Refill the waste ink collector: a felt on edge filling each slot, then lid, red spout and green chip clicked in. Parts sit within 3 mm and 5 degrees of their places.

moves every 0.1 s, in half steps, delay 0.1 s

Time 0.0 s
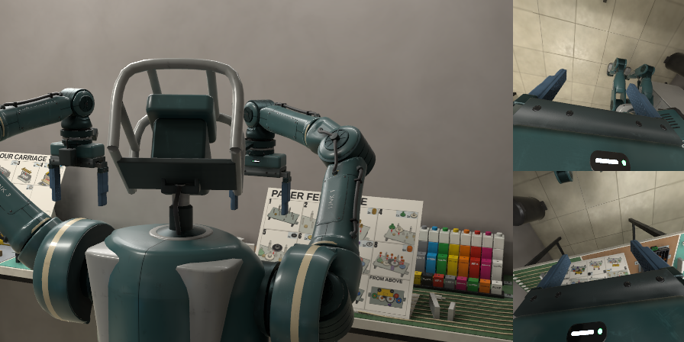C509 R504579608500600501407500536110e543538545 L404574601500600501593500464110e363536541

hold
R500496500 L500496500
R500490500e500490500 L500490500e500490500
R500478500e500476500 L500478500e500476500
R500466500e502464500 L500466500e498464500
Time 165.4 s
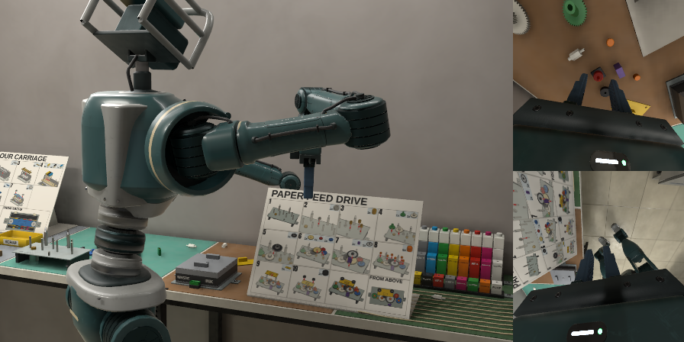C509 R532572616500600500493500400019e550523544 L526639724500600500409500458040e456559714

hold
L500512498500500500492
L502526498
L502532498500502500500
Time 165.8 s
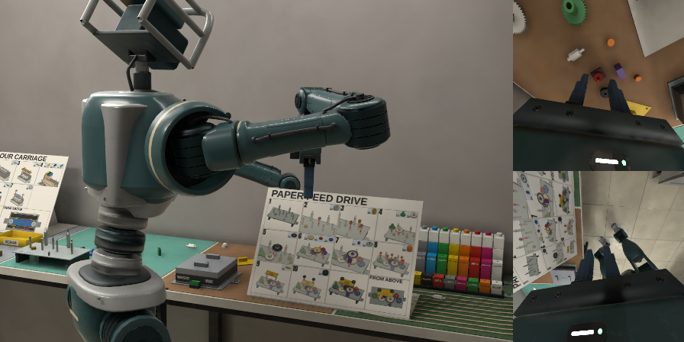C509 R532572616500600500493500400019e550523544 L526641724500600500409500458032e456560714

L500528500
L500518500
L500510500
hold
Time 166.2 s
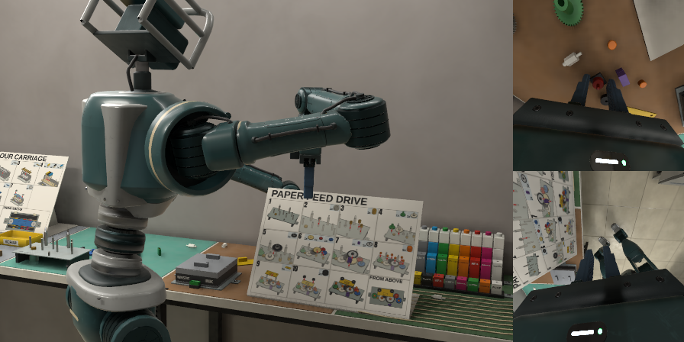C509 R532572616500600500493500400019e550523544 L526646724500600500409500458032e458563712

hold
L500500500500500500468
hold
hold
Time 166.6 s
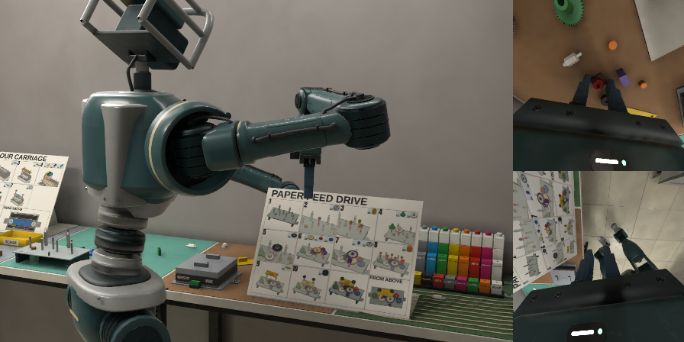C509 R532572616500600500493500400019e550523544 L526646724500600500409500458025e458563712

hold
hold
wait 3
L500482500
L498460500e492472517
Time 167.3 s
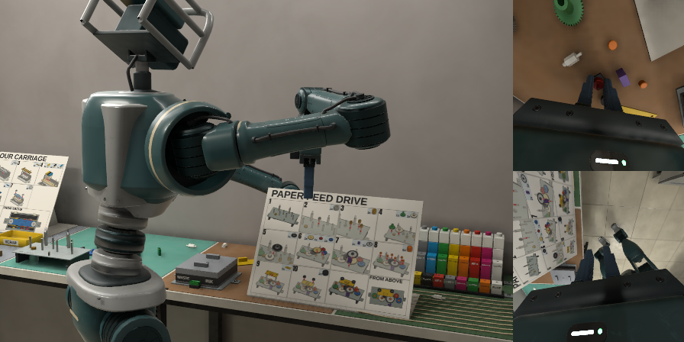C509 R532572616500600500493500400019e550523544 L526646724500600500409500458018e458563712

L494434499
L485420492
L462422481500498500500
L438434466
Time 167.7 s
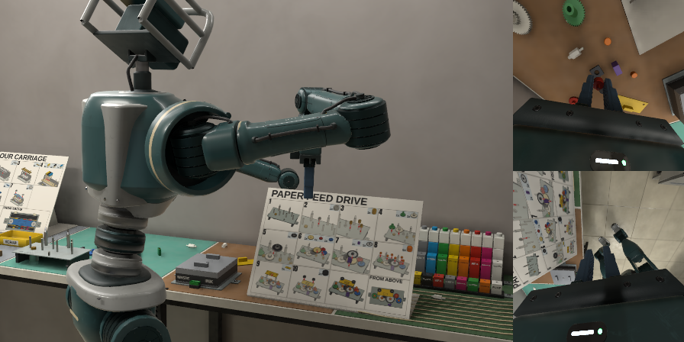C509 R532572616500600500493500400019e550523544 L525634723500600500409501458018e454556717

L419462456
L409484451e419478533
L404498448
L402500448
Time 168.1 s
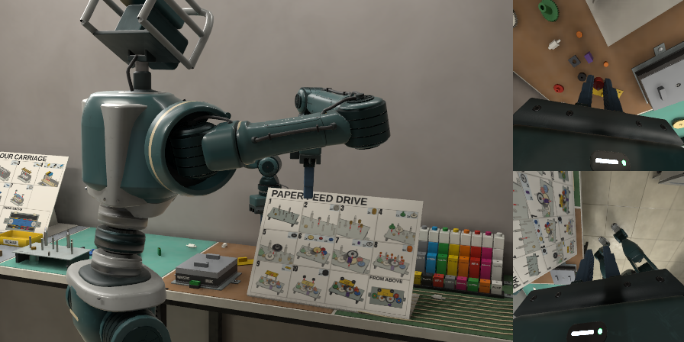C509 R532572616500600500493500400019e550523544 L510624715501600501409501458018e438550725

L404502448
L404504448
L406502448
L404504448500498500500
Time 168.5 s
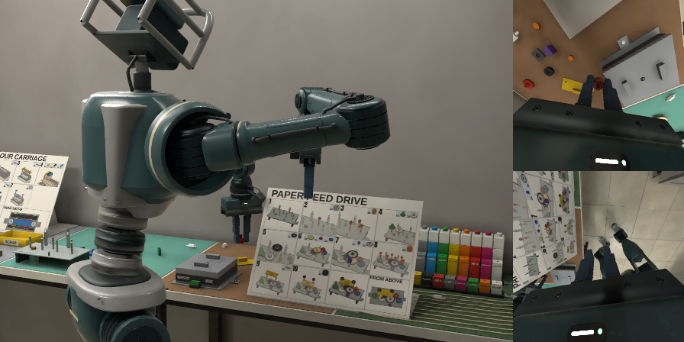C509 R532572616500600500493500400019e550523544 L489624704501600501409501458018e422548728

L415512451e444498499
L426524459e458500497
L455530474
L481532490
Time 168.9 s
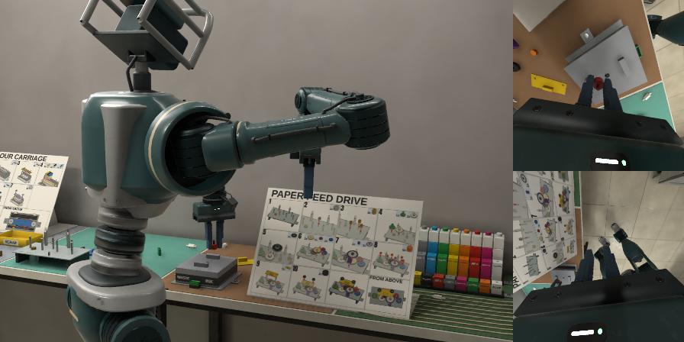C509 R532572616500600500493500400019e550523544 L471627694501600501410501457018e409548728

L496522498
hold
hold
hold
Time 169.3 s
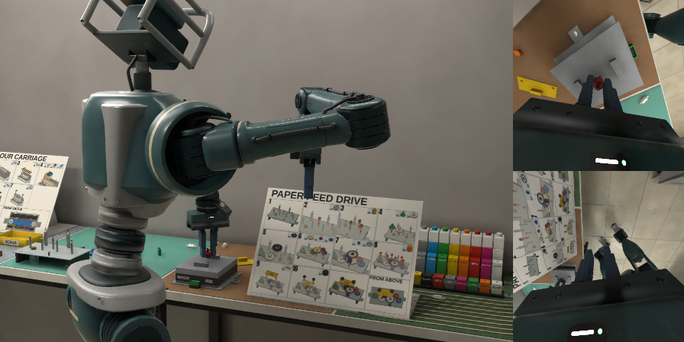C509 R532572616500600500493500400019e550523544 L469632693501600501410501457018e409550728

L500506500
L498514500
L498518500
L498516500
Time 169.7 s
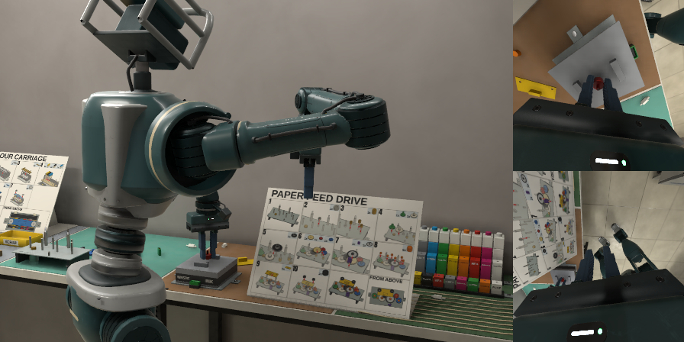C509 R532572616500600500493500400019e550523544 L469633693501600501410501457018e409550728

L500514500
L500514500
L500514498
L500518498
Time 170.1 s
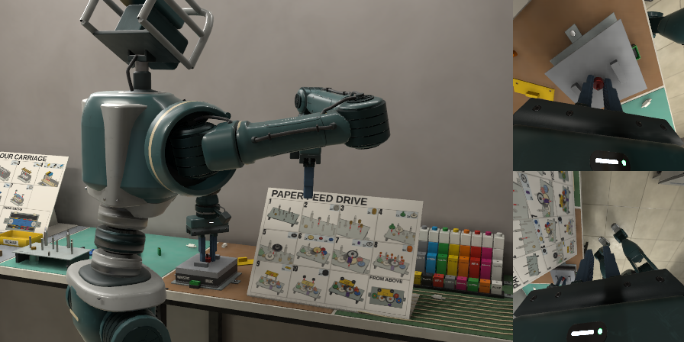C509 R532572616500600500493500400019e550523544 L469635693501600501410501457018e410551728

L500520498
L500522498
hold
hold
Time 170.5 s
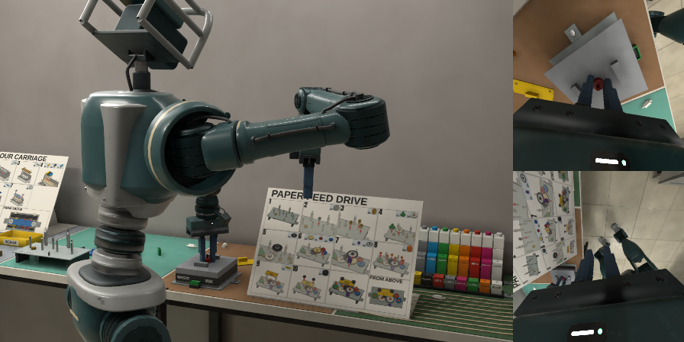C509 R532572616500600500493500400019e550523544 L469636693501600502410501457019e410552728

hold
L500510498
L500504498
L500498498
L500496498
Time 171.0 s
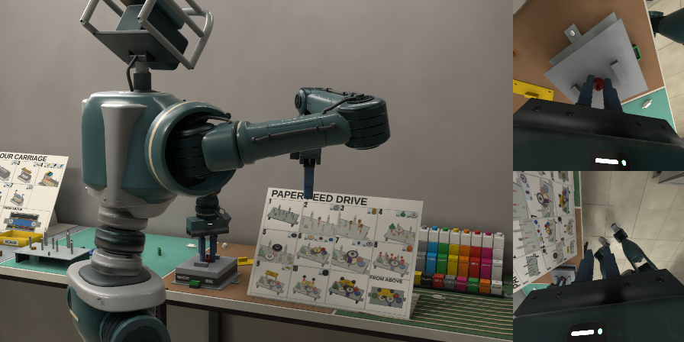C509 R532573616500600500493500400019e550523544 L469636693500600501410501457018e410552728

L500494498
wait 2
L500496498500500500516
L500498498
L500500498
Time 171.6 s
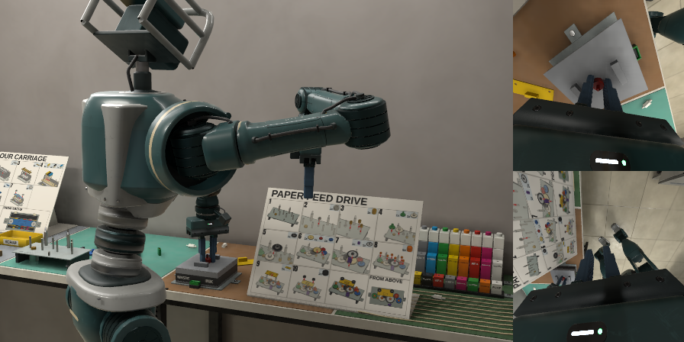C509 R532572617500600500493500400019e550523544 L469636693501600501410501457023e410552728

hold
hold
hold
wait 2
L495484507500496500500
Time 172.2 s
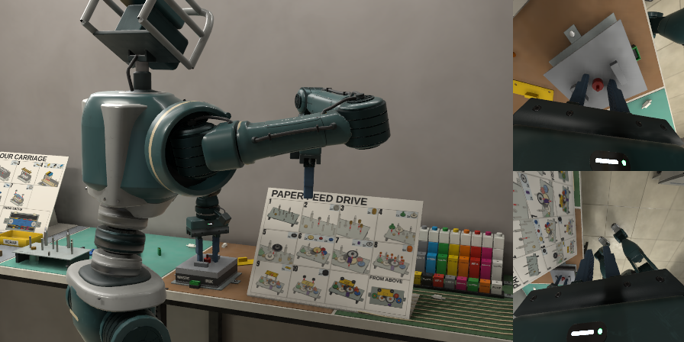C509 R532572616500600500493500400019e550523544 L469636693501600501410501457034e410552728

L488468519500490500500
L467468542500472500500
L448480566500452500500
L435492585500440500500
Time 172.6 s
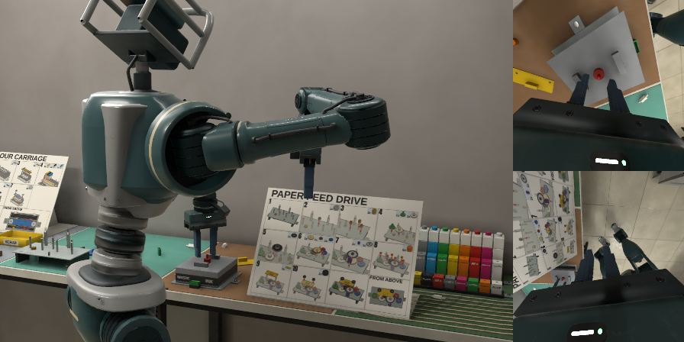C509 R532572616500600500493500400019e550523544 L465631697500600501414501449034e403549728

L431498590500436500500
L428500592500436500500
L428500592500436500500
L430502592500436502500
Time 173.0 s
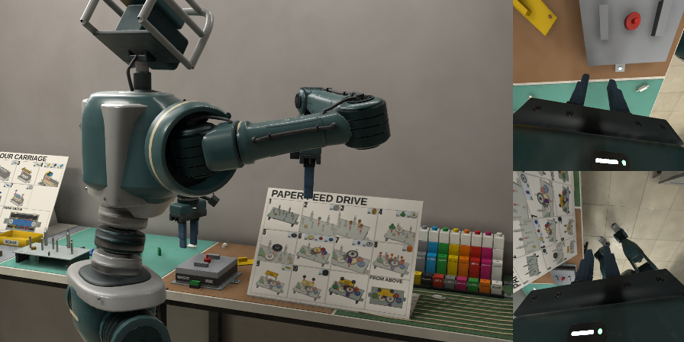C509 R532572616500600500493500400019e550523544 L451630715500600501446501416034e384542723

L431502590500436502500
L431502590500436500500
L431504590500436500500e468490482
L438518581500442500500e485500492
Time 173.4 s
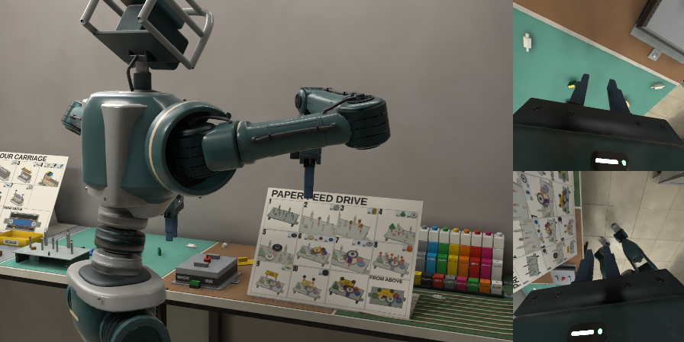C509 R532572616500600500493500400019e550523544 L436630735500600500490500400034e374538717

L447532568500446500500e500504502
L469540539500464500500e513504508
L488538515502480500500e517506510
L498524502e511506505
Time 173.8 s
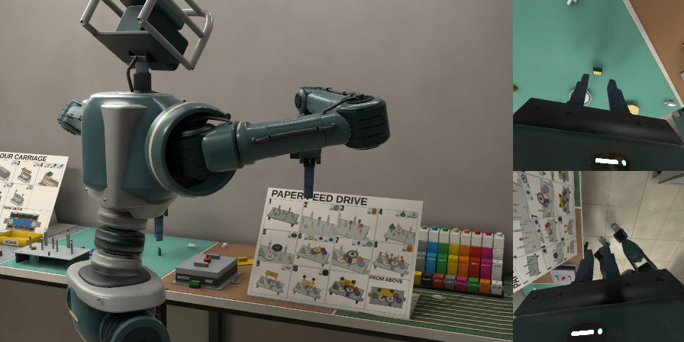C509 R532572617500600500493500400019e550523544 L425636749500600499527499404034e373538717

L500508500e504504502
Le500500500
hold
L500502500500500500496
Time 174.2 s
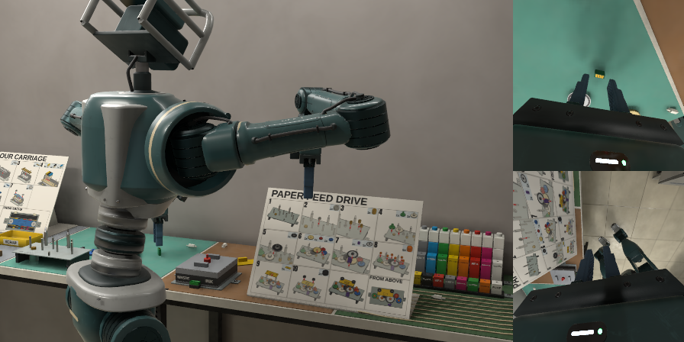C509 R532572616500600500493500400019e550523544 L425639749500600500531500405034e374539718

L500512500500498502500
L502522500498496502500
L502528500
L500526500
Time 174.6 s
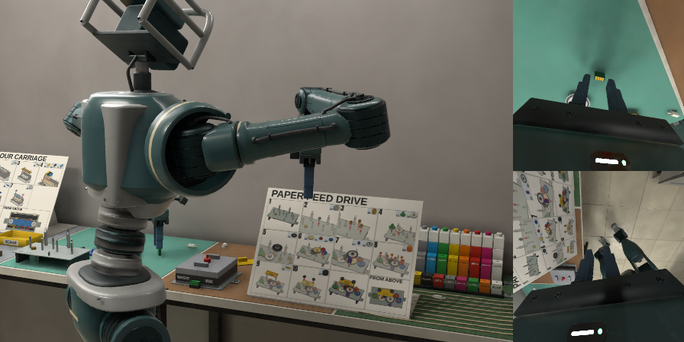C509 R532572616500600500493500400019e550523544 L425642749500600499532500405030e376540718

L500518500
L500510500
hold
hold
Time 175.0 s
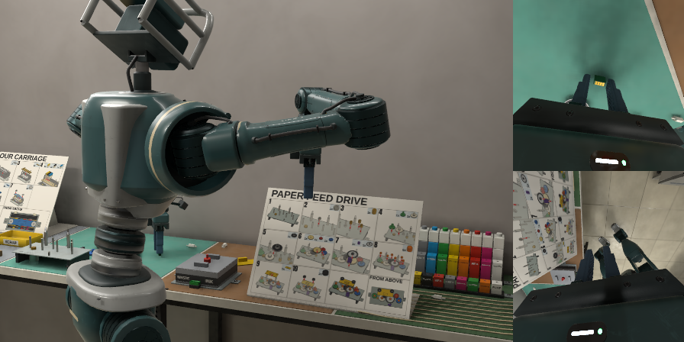C509 R532572616500600500493500400019e550523544 L425646749500600499532500405030e378541720

L500500500500500500470
hold
hold
hold
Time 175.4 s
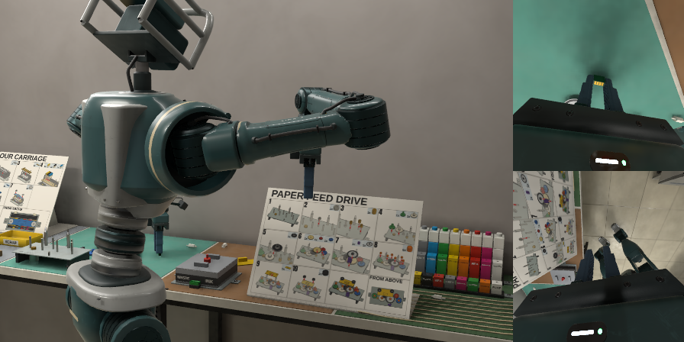C509 R532572616500600500493500400019e550523544 L425646749499600499532500405019e378541720

hold
hold
L500480500
L504458498500498500500
L515434492502488500500
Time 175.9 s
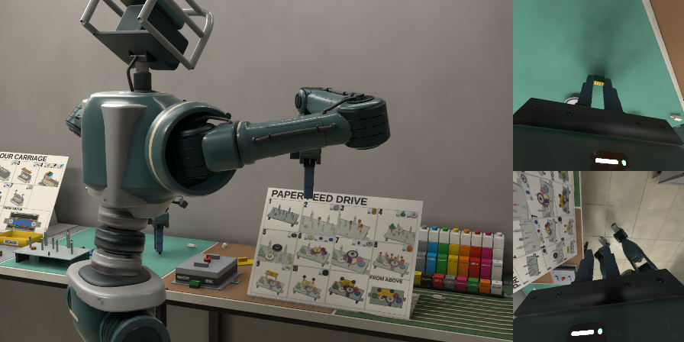C509 R532572617500600500493500400019e550523544 L425643749499600499532500405019e378541719

L535426480500478500500
L561438463500472500500
L579462449500470500500
L594480441500468500500
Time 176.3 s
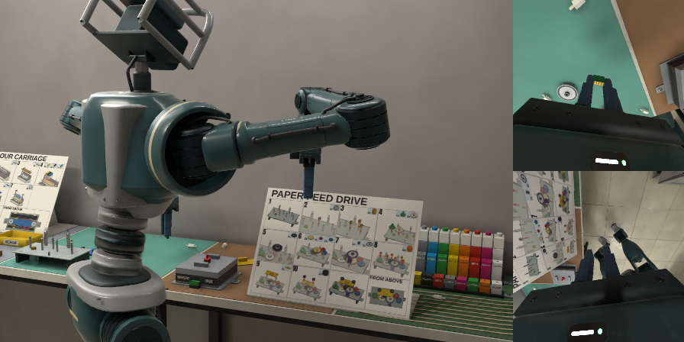C509 R532572616500600500493500400019e550523544 L434630743500600500547500412019e374538717

L594492437500468500500
L591498430500468498500
L584500424500468498500e561516528
L569500416498468498500e560512521
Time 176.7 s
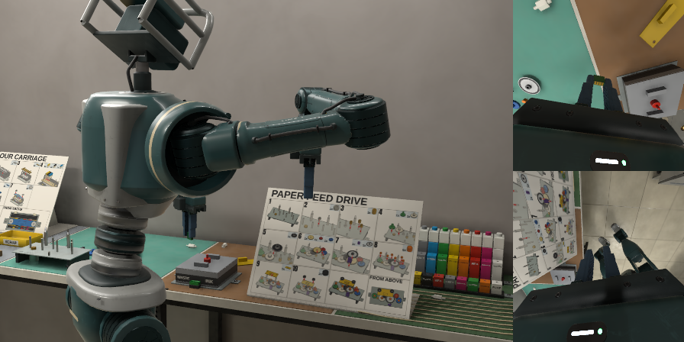C509 R532572616500600500493500400019e550523544 L454628730500600500566500425019e384542723

L558498404500468498500e556508519
L535502395500468500500e545512513
L517500393500468500500
L502500387498468500500
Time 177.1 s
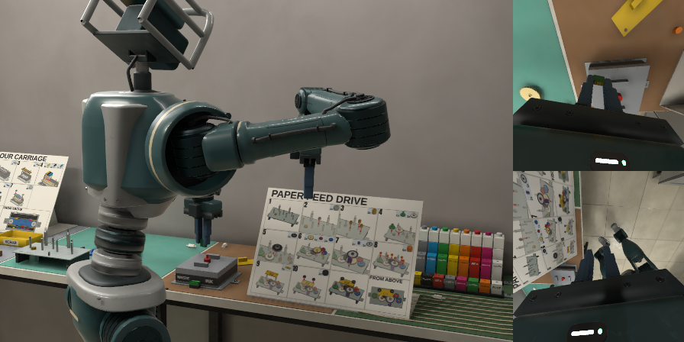C509 R532572616500600500493500400019e550523544 L464628709500600500582500442019e396545726

L493500388498468498500
L489504390498470498500
L487512390500472500500
L490528404500482500500
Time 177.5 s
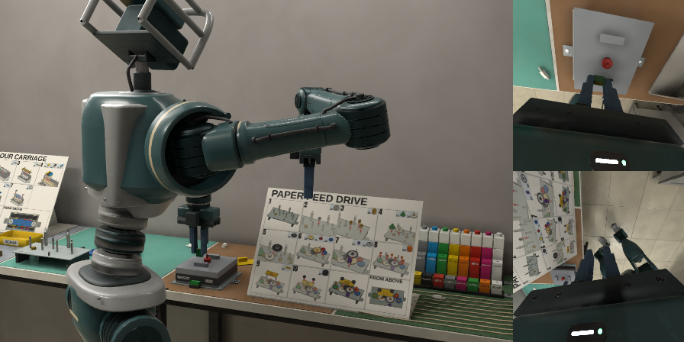C509 R532572616500600500493500400019e550523544 L463629685501600500592499461019e404549728

L491542422498492500500e559542495
L493546457
L498538486
L500522498
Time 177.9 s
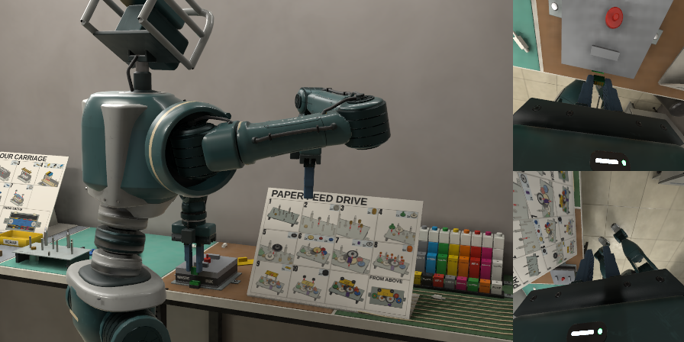C509 R532572616500600500493500400019e550523544 L461637672501600500594499467019e415558727

hold
hold
hold
L499502510500500502500
L498506516
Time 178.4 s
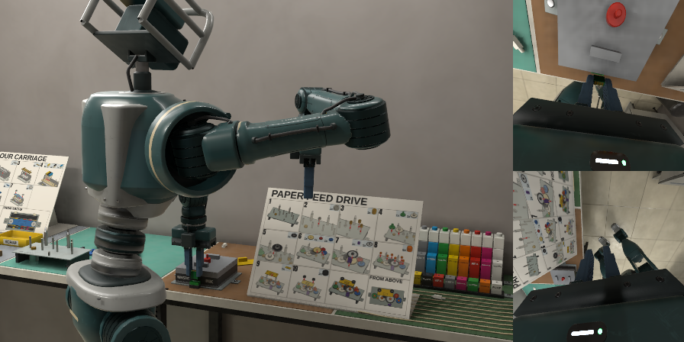C509 R532572616500600500493500400019e550523544 L461639672501600500594499467019e416559726

L501508512
L500508504
L500510500
L500514500
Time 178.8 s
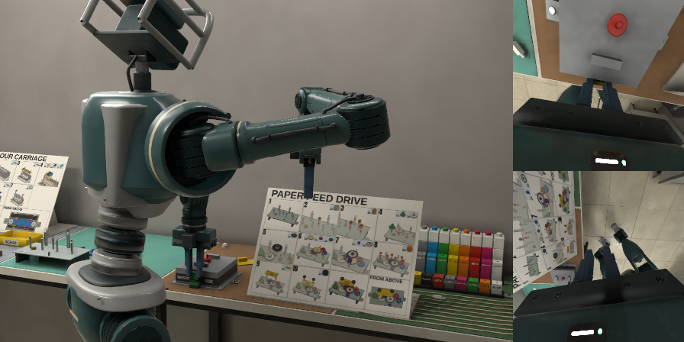C509 R532572616500600500493500400019e550523544 L461640674500600500594500467019e414559726

L500516500
L498516502
L498516502
L498520502
